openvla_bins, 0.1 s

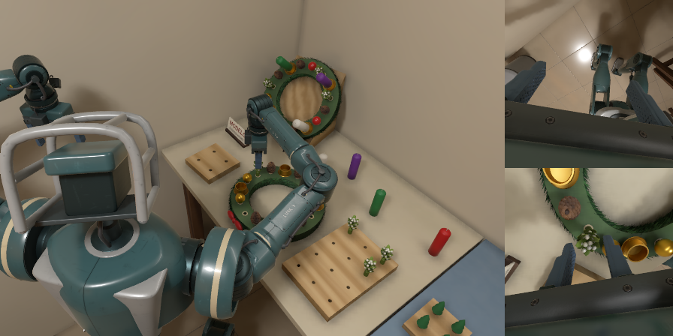R 19 -26 1217, -1 73 68, -1 68 -73, 39. L -501 -64 977, -2 73 68, 98 14 -12, 110. Base. Camera 1716, 2 -73 -68

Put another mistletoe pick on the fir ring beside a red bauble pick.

136 129 119 128 131 134 91 128 128 128 128 128 128 255 128 128 128
